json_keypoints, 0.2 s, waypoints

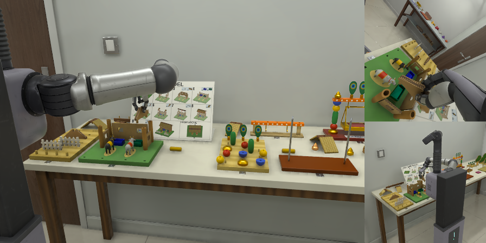R 504 -223 955, 0 1 -100, 11 99 1, 8, tips 13 28 104, 20 49 105, 5 49 106, -8 35 49. Base. Camera -631 -636 1296, 93 20 -32, 20 -98 -3
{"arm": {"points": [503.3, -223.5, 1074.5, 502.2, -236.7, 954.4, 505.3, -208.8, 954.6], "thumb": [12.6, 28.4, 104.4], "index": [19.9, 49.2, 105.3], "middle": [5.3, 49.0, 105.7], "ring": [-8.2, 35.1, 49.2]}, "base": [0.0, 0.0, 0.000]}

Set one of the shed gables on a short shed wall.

{"arm": {"points": [498.9, -245.6, 1067.5, 498.6, -255.6, 947.5, 498.7, -235.6, 947.5], "thumb": [13.6, 35.2, 103.2], "index": [19.4, 46.3, 104.4], "middle": [5.1, 46.0, 104.4], "ring": [-8.2, 35.1, 49.1]}}
